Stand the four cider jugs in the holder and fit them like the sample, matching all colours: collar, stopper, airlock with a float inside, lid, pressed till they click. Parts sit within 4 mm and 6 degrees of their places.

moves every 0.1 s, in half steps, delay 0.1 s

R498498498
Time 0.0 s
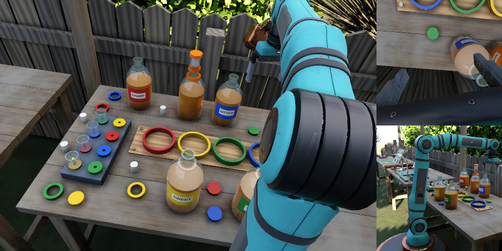C544 R575613429500600500402500482110

R489496502
R478494510
R452490526500498500500
R423484541500498500460
R403484553500496500460
R394488555500496500460
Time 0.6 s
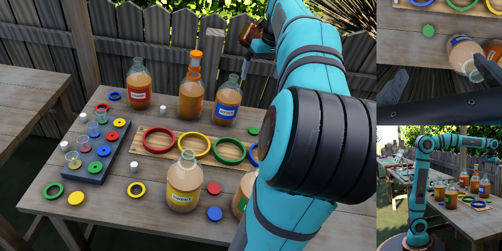C544 R570612432500600500402500481102

R408496548500496500476
R433504534
R458506519
R480504508502500500500
hold
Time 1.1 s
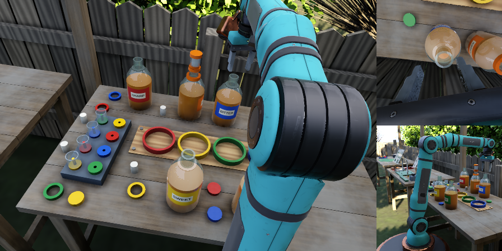C544 R553612441500600499402500479056

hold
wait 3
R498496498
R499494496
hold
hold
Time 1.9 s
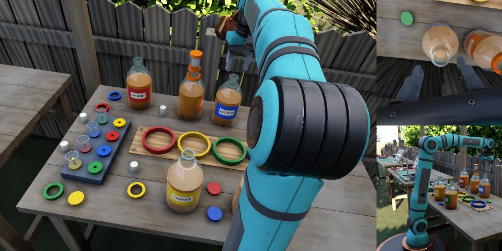C544 R553612441500600500402500479056

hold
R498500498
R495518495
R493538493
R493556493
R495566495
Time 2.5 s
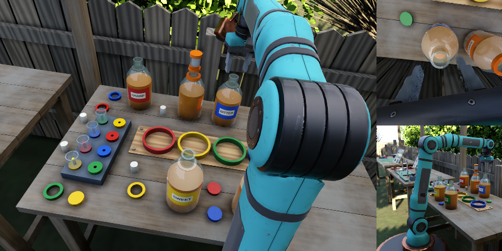C544 R552614441500600500402500479056

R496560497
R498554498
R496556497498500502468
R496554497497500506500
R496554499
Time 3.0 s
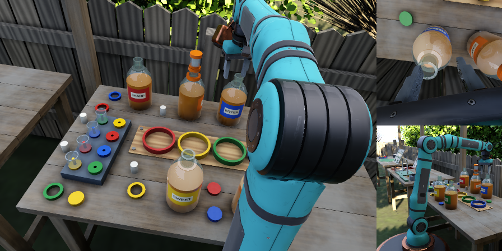C544 R553619440505600502402505479046

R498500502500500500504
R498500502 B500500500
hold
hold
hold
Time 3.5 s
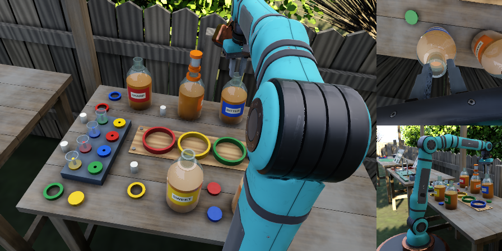C544 R554617441508600502403509479025

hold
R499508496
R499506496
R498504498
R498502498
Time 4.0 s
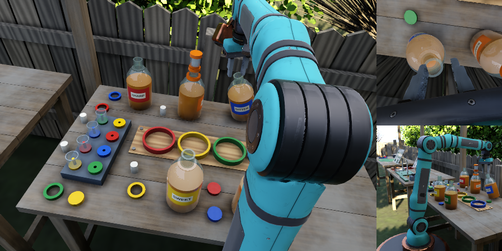C544 R553617441507600502403507479039

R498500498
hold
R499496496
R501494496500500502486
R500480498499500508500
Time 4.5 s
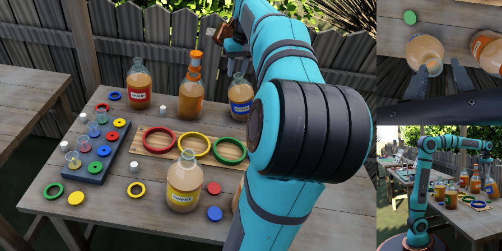C544 R553617441506600502402506479028

R498458498497500514528
R498434498497500514500
R498416498
R500416498
R498424498
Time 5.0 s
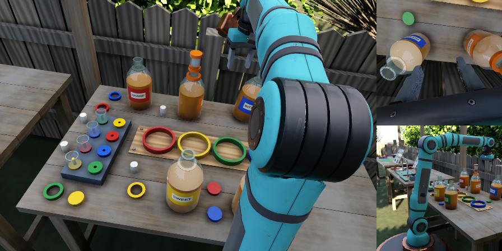C544 R553606441499600501402499479056

R498446498
hold
hold
hold
hold
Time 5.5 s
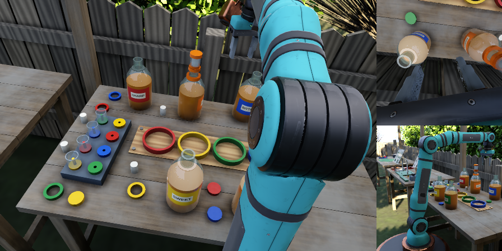C544 R553599441499600500402499479056

hold
hold
hold
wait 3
R512504502
R529512509
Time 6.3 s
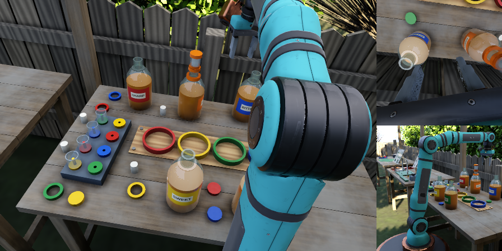C544 R554599441499600500402499479056

R557526521
R580538531498500500500
R595550538
R593554538
R576550529
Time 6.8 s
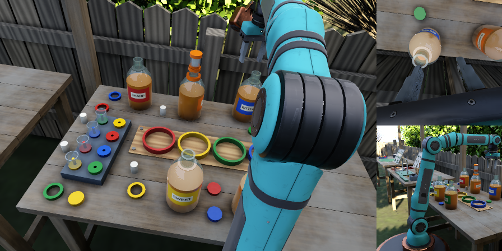C544 R568607447499600499402499479056

R552540518
R527524509
hold
hold
R500498498
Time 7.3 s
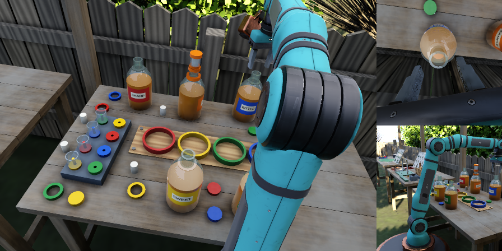C544 R575613450499600499402499479056

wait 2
R498520498
R499544496
R499562496
R499566496
R498552498
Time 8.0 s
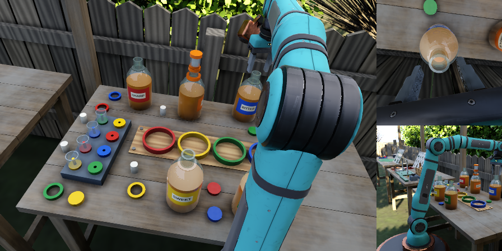C544 R575619450499600499402499479056

R498538498
R498520498
hold
hold
R500498498500502500469
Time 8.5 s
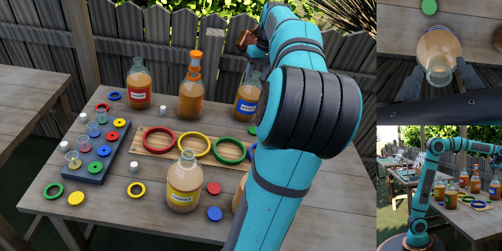C544 R575626449499600499402499479056

hold
hold
hold
hold
hold
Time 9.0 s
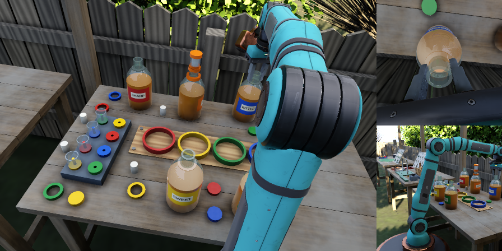C544 R575626449500600499402499480035

R498488498
R499476496
R500462488
R501446474
R505436452
R509428432502500498500
R513438407
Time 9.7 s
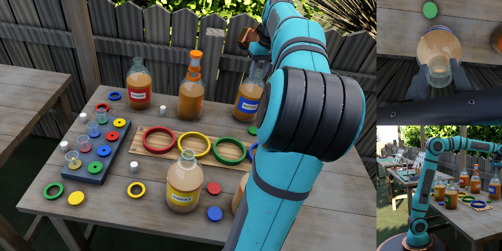C544 R576620445499600499402499480035

R516450385
R519468367502502500500
R521478357
R519484353500504500500
R519486353
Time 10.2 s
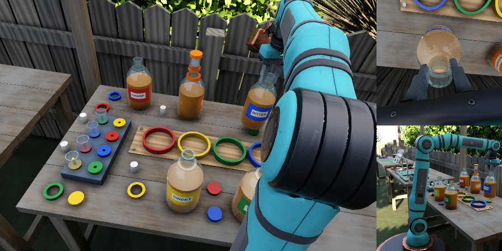C544 R579614422499600500402499480035

R518488359
R519492367
R515494387
R511496407500502500500
R508498434
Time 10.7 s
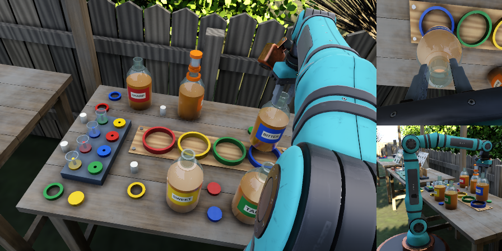C544 R583615397500600499402500482035

R506498456
R502496476
hold
hold
hold
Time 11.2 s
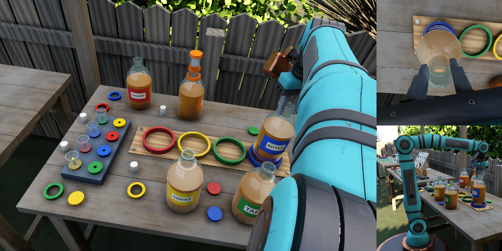C544 R584616390500600499402499482035

R499498496
R499506496
R499512496
R498512498
R498516498
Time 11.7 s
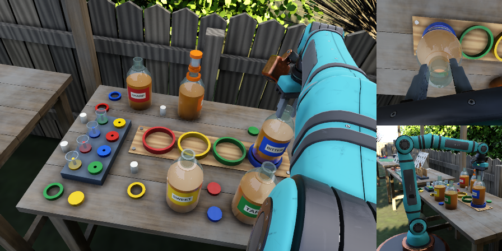C544 R584619389500600499402500482035

R498524498
R498524498
R498518498
hold
hold
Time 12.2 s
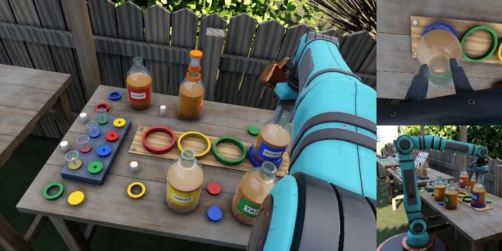C544 R584624390500600499402500482035

R498494498
hold
hold
R498488498500500500500
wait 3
R498498498500500500513
hold
hold
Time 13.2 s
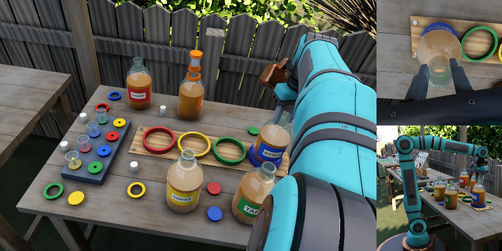C544 R584624389500600499402500482048

hold
R500496498
R500484498
R499466496
R494440489
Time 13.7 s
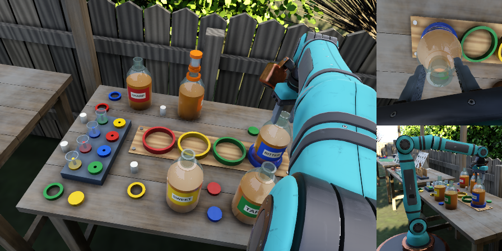C544 R584623390500600499402500482048

R488424475
R476424453
R465438426502498500500
R450460399
R442480377500498500508
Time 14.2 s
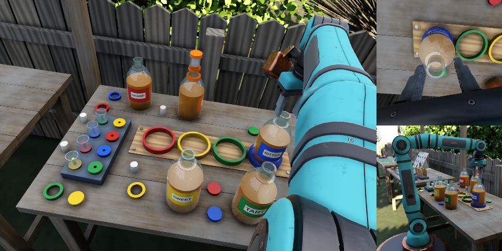C544 R581611382500600500402500482048

R436494366500498500500
R434500362
R432504361500498500500
R436506366
R443512379500498502500
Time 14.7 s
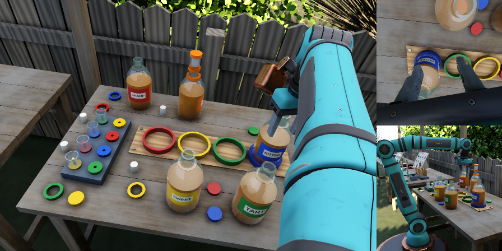C544 R568610357500600500402500481056

R454516400498498502500
R467518429
R480516456
hold
R496506491
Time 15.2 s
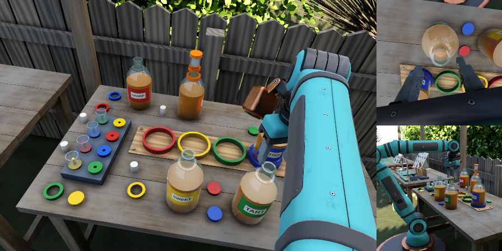C544 R560613340500600500402500480056

R499502496
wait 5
R502500500
hold
hold
R502520502
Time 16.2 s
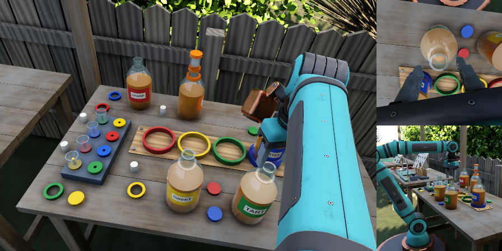C544 R560614340500600499402499480056

R502540502
R500558502
R500560502
R500550500502498500500
R500534500
